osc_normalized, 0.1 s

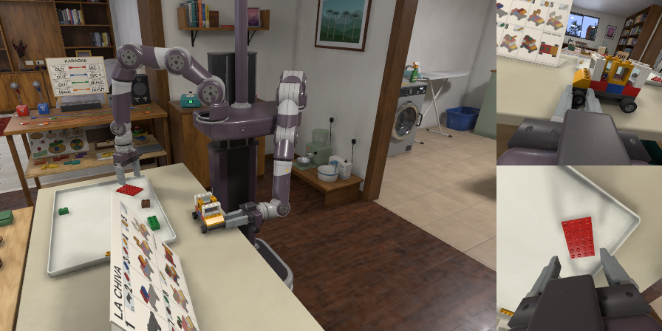R -89 -515 72, 1 1 -100, -63 78 0, 77. L 325 -258 22, -1 -100 1, -100 1 -1, 27. Base. Camera 1192 -638 662, -80 43 -41, 47 88 1

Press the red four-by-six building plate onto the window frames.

[-0.016, -0.006, -0.049, 0.003, -0.001, -0.008, -0.63, -0.002, 0.000, 0.001, 0.000, 0.000, 0.000, 1.00, 0.000, 0.000, 0.000]
